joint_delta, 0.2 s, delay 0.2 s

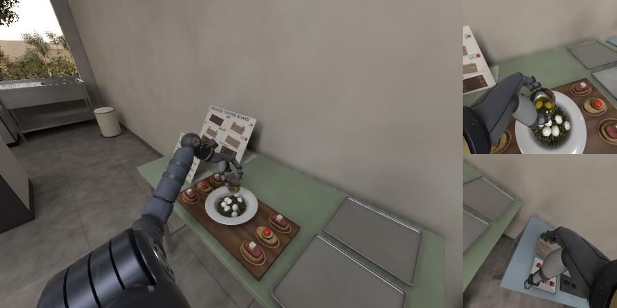R joints 100 65 -77 120 -106 86 -125, 500 -260 313, 0 0 -100, 100 0 0, 96, tips 15 -12 123, 21 106 124, 4 106 125, -13 107 122, -28 104 102. L joints 11 46 34 90 71 -92 0, 474 509 164, 5 -49 -87, -99 -11 0, 51, tips 14 -13 124, 24 -79 125, 6 -78 126, -10 -43 56, -22 -41 51. Torso joints 733. Base. Camera 107 71 619, 54 67 -51, 78 -63 0

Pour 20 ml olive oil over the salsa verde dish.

R500501500500500500500500t500500500 L607476355513421552610485t503464491i498519496m500517495r500500500l500500500 B500500500
